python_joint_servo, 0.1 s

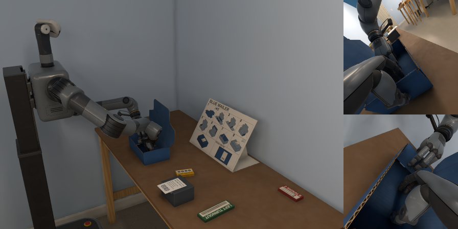R joints 38 57 -65 98 90 -38 -57, 521 -145 820, 15 1 -99, 6 100 2, 56, tips 16 10 123, 27 82 125, 6 82 125, -13 40 67. L joints 19 14 -28 92 58 -74 -57, 506 0 852, 4 -14 -99, -2 99 -14, 40, tips 17 -19 123, 26 -75 124, 6 -75 124, -13 -40 67. Torso joints 742. Base. Camera -113 -1750 1759, 40 83 -38, 90 -44 -2
right.servo_j([0.663, 0.987, -1.129, 1.703, 1.563, -0.664, -0.998])
right.gripper.move(0.056)
right.move_thumb(0.016, 0.010, 0.123)
right.move_index(0.027, 0.082, 0.125)
right.move_middle(0.006, 0.082, 0.125)
right.move_ring(-0.013, 0.040, 0.067)
left.servo_j([0.330, 0.248, -0.487, 1.612, 1.008, -1.290, -0.997])
left.gripper.move(0.040)
left.move_thumb(0.017, -0.019, 0.123)
left.move_index(0.026, -0.075, 0.124)
left.move_middle(0.006, -0.075, 0.124)
left.move_ring(-0.013, -0.040, 0.067)
torso.move(0.742)
base.move(0.000, 0.000, 0.000)

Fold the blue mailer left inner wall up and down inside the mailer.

right.servo_j([0.660, 0.965, -1.145, 1.673, 1.551, -0.662, -1.002])
right.gripper.move(0.063)
right.move_thumb(0.017, 0.008, 0.123)
right.move_index(0.028, 0.091, 0.125)
right.move_middle(0.006, 0.082, 0.124)
left.servo_j([0.337, 0.245, -0.485, 1.598, 1.014, -1.288, -1.002])
left.gripper.move(0.038)
left.move_thumb(0.018, -0.020, 0.124)
left.move_middle(0.006, -0.075, 0.125)
torso.move(0.741)
